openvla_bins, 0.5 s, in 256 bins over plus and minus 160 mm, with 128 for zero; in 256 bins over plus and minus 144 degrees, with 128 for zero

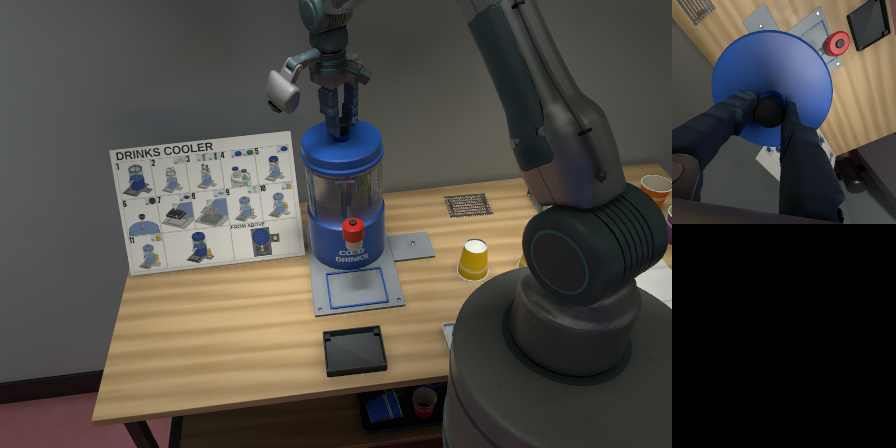R -2 -197 1165, 6 76 64, -69 50 -53, 35. Base. Camera 936, -6 -77 -64

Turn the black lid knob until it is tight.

126 119 139 131 171 164 1 128 128 128
